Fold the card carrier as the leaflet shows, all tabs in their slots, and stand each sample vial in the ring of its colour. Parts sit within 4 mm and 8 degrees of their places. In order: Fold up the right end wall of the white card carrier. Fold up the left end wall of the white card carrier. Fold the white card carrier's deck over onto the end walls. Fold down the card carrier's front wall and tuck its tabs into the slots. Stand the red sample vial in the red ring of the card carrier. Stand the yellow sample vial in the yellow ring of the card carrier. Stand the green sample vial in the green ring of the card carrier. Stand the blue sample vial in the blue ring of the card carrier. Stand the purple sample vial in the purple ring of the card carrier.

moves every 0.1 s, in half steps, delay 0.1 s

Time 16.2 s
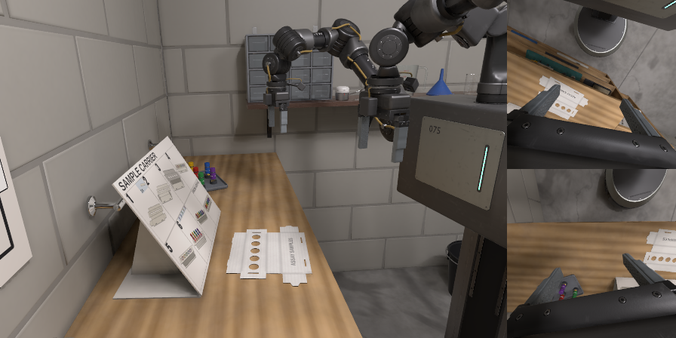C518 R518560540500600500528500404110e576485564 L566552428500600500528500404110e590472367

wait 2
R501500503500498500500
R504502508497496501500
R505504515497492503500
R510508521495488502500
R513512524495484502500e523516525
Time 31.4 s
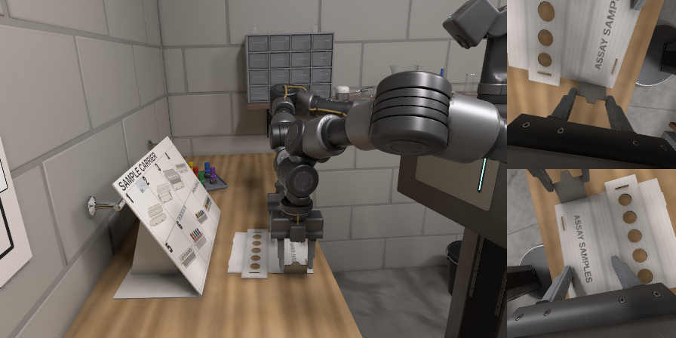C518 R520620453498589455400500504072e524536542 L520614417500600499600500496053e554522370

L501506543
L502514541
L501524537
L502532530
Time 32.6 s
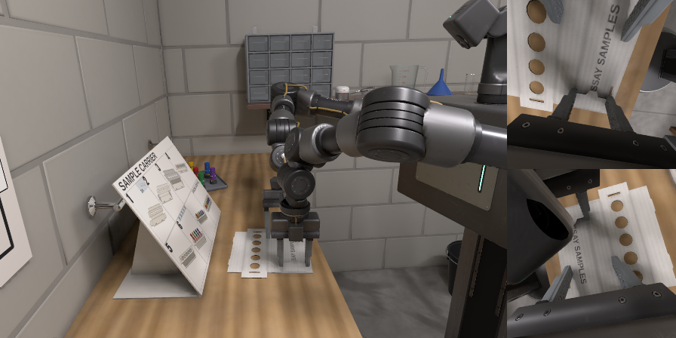C518 R515617453498589455400500504072e525534543 L521621428500600500600500495053e553527381

R439488522513500500500
R445486535523500500500e494460470
R454486549533500497500e492450457
R462484556539500497500e492446446 L500506500506502500500
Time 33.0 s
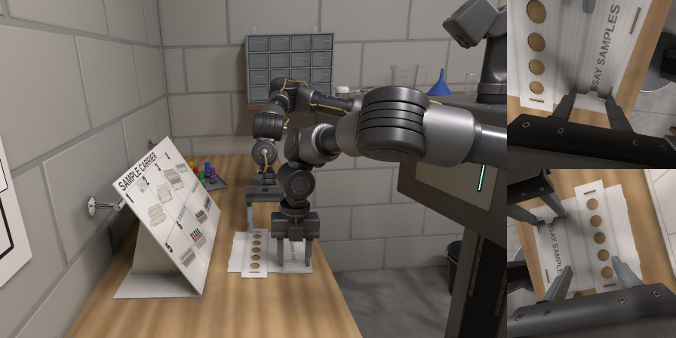C518 R503615459499594465400500504072e524530540 L521621428500600500600500495053e553527380

R477486558541500498500 L500498500533502497500
R489486553540500500500 L501486498565500496500
R497490544534500500500 L499478491585500495500
R501490532528500500500 L501476485587500496500
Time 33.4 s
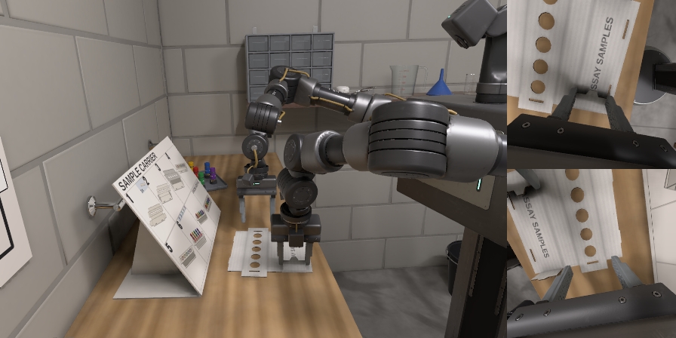C518 R499612470500600490400500504072e523521530 L521619428501596527600500495053e553530365

R502494522 L502480490559500507500
R502498511506500500500 L503484497527500520500e527524431
R506502507 L509486505507502534500
R512502502 L512484502502500548500
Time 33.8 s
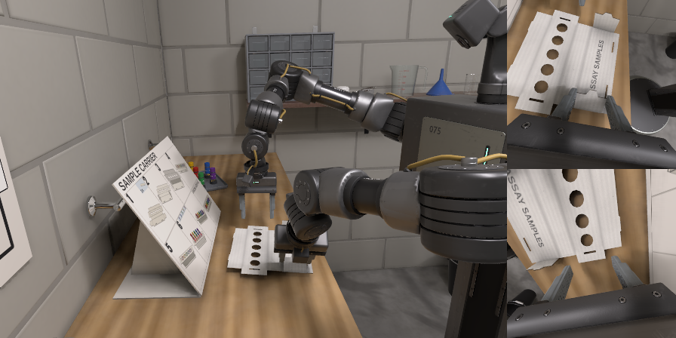C518 R499611473500600500400500504072e523518525 L521615426495582558599510495053e559542337

R518500498 L514484497504500553500
R520500497 L515484495505500551500
R515500499 L511490498503500533500
hold
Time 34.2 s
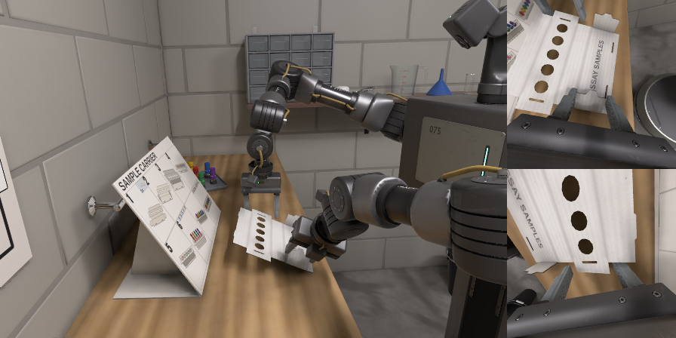C518 R503611473500600500400500504072e523518526 L524612426468574559590543496053e563543328

hold
hold
hold
R501500498500500500477
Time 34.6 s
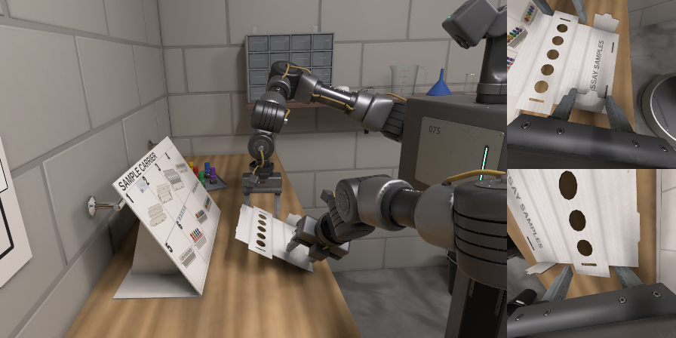C518 R503611473500600500400500504072e523517526 L524612426466573559589545496053e564544327

hold
R500500500
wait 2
R500500500500500500493
R498506499 L497502501499500491500
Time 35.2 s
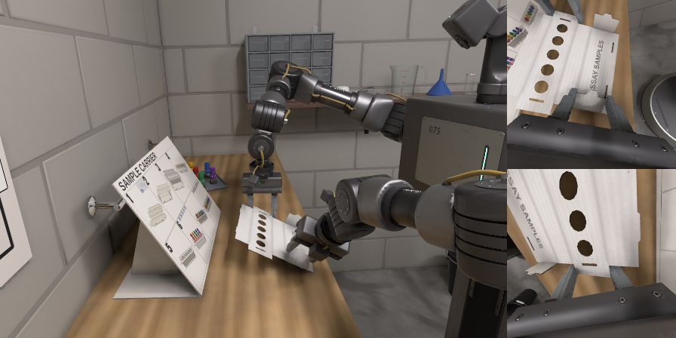C518 R503611473500600500400500504054e523518526 L524612426466573559589545496053e564544327

R496518500500500500504 L493508502499500474500
R491528501 L489510502497500461500
R491532501 L487512501497500456500
R491532501 L489514502499500457500
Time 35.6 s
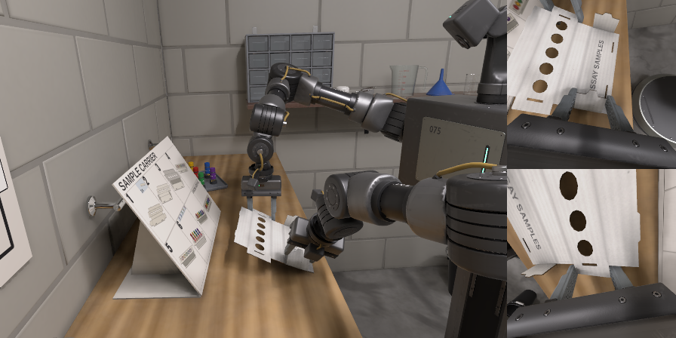C518 R502614473500600500400500505053e522520526 L523613426478578559595531495053e562542330

R492532499 L491514501499498457500
R494524500 L494512500499498468500
R496514500 L496506500500498483500
hold
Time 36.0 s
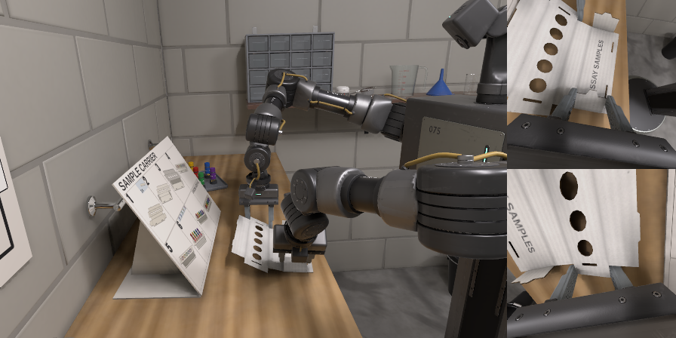C518 R500620473500600500400500504053e520524525 L521616426501582558600502495053e558542338

hold
hold
L500500500498500499515
L500500500498500499510
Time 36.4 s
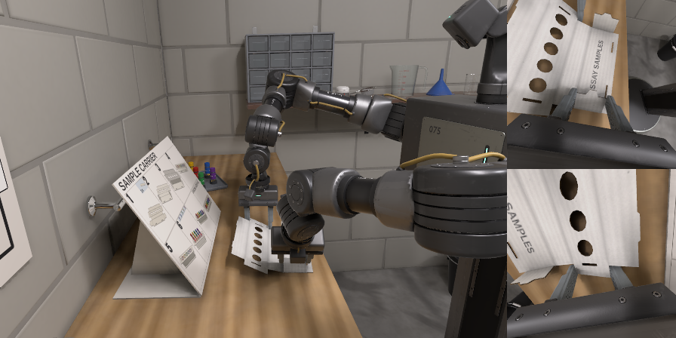C518 R500621473500600500400500504053e520524525 L521616426503582558600500495053e558543339

hold
hold
L501500503496496500500
L503500516469476497500
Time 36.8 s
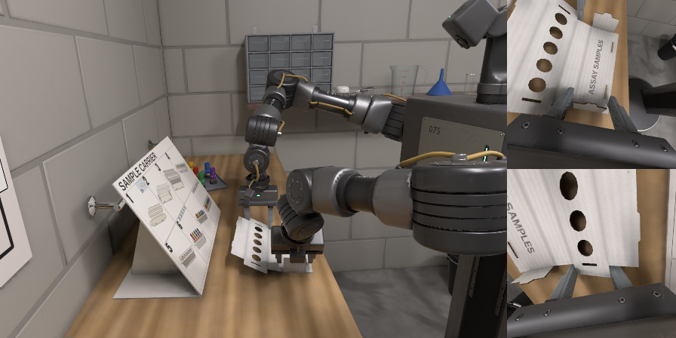C518 R500621474500600500400500504053e520524525 L521616426503582557600500495063e558542339

R500500500 L507500532444452496500
L511498540447428500500
L512498532468412507500e485464586
L512500515496404516500e493490542
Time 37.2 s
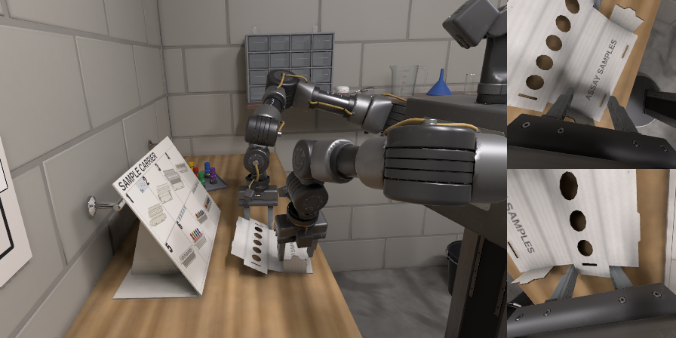C518 R500621474500600500400500504053e520524524 L522616431492594532597501524063e554534356

L511502506513404524500
L512504502522404527500
L511502504524406528500
L512502502524410528500
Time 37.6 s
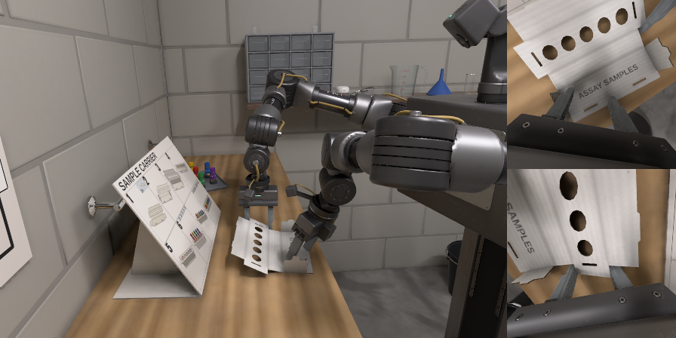C518 R500621473500600500400500504053e520524524 L524617433462590520561509579063e552533363

L511500500522418527500e500476615
L509510499516440521500e508462612
L505526498509468510500e511470581
L501528496e506490536
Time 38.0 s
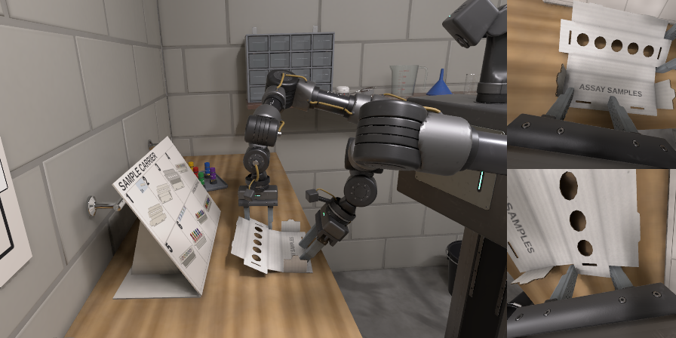C518 R500621473500600500400500504053e520524524 L526618434439579505509501600063e552530382

L500516496
L500514496499500497500
hold
hold
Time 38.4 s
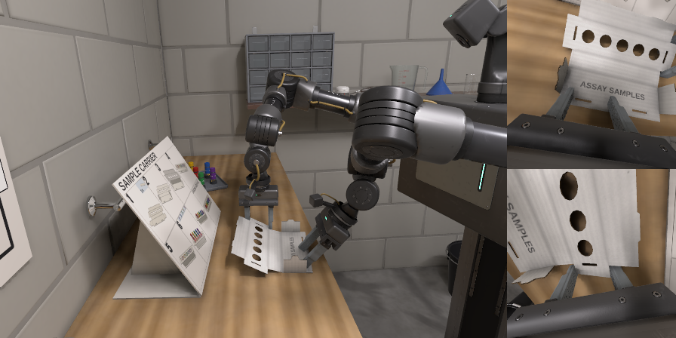C518 R500621474500600500400500504053e520524525 L527620434437578503505500600063e553528387

hold
hold
R499500497
R497500497
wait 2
R499496497500500500509
R501478498
R506456500
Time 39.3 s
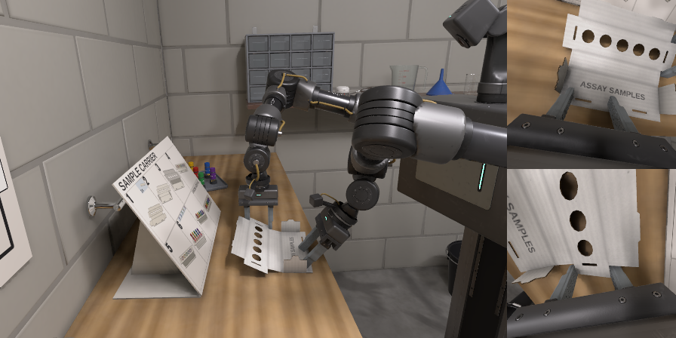C518 R500620474500600500400500504053e520524524 L526620434437578503505500600063e553528387

R517442500e517456511
R533440502
R548444498
R556450497
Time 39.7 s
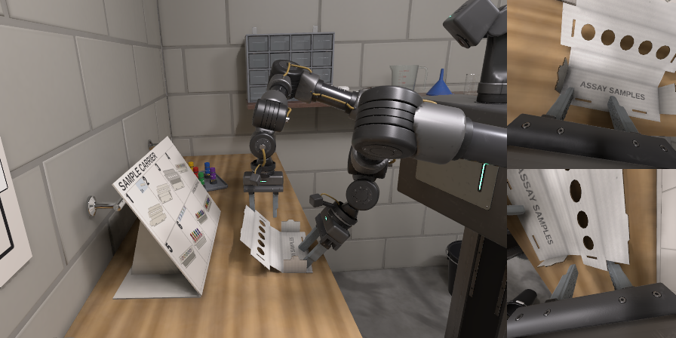C518 R505609474500600500400500504053e523517527 L526620434437578503505500600063e553528387

R563458496
R568466495
R566480494
R562492493
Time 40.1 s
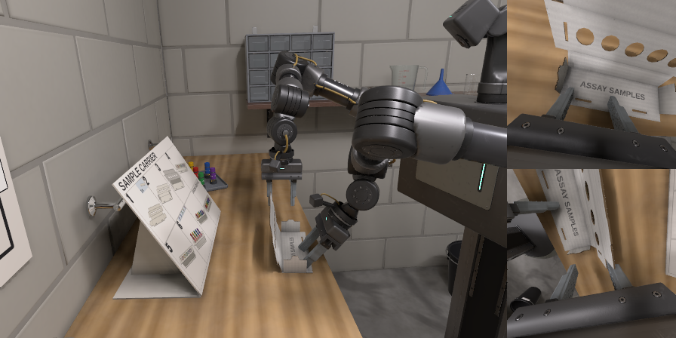C518 R518601473499600500400499504052e527510530 L526620434437578503505500600063e553528387

R553504483
R545512472e493492468
R535518464
R526520463
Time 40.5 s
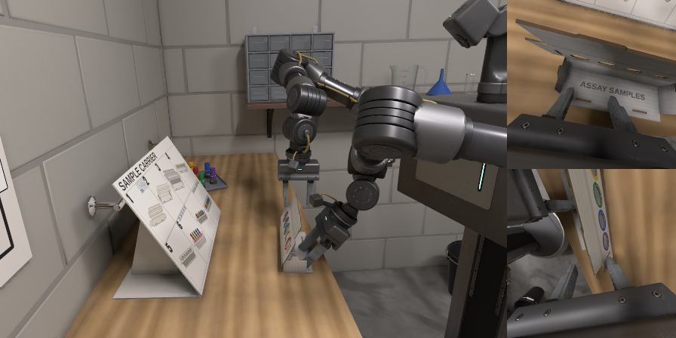C518 R529602470499600500400499504053e527509527 L526620434437578503505500600063e553528387

R519520473
R514518486 L501510498
R508514495 L511498500499500491500
R505510498 L527486501498500482500
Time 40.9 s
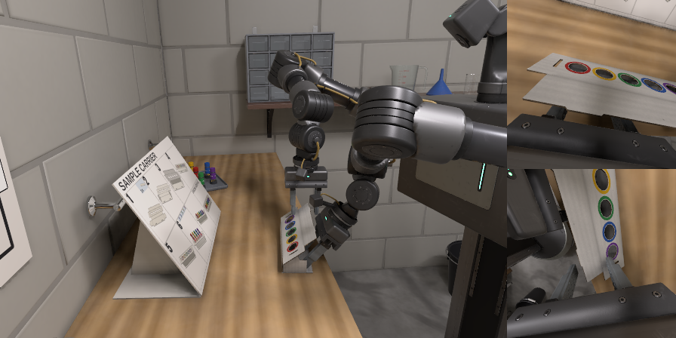C518 R532605465500600500400500504052e524510520 L527620434438578503505500600063e553528387

R503508499 L556482499499500468500
R504506500 L581482494497504456500
R504508500 L582476475487528455500
R504510500 L569466457478556460500
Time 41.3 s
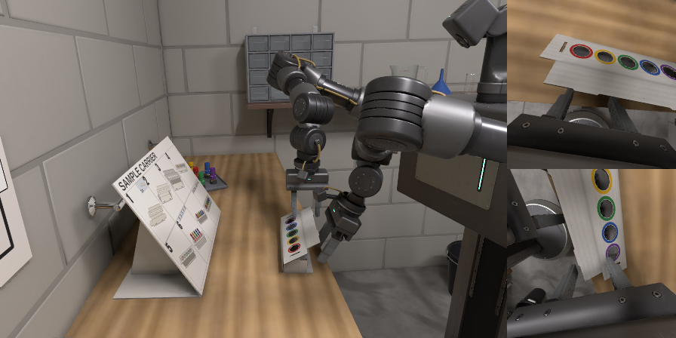C518 R533606465500600500400500504052e524511519 L539616433457590503507501600063e554523383

R504512500 L547456453482576468500
R504514500 L528452459491582473500
R504516500 L505452468499584478500e523476396
R504518500 L484452473504584482500
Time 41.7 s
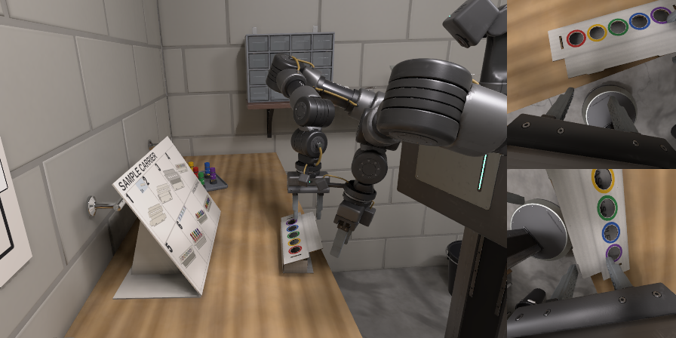C518 R534609465500600500400500504052e523512519 L547608425479597509556505583063e556517366

R504520500 L454462481509584488500
R504522501 L426474486510580495500
R502516501 L401492491510572502500
R500506500 L388502497511566506500
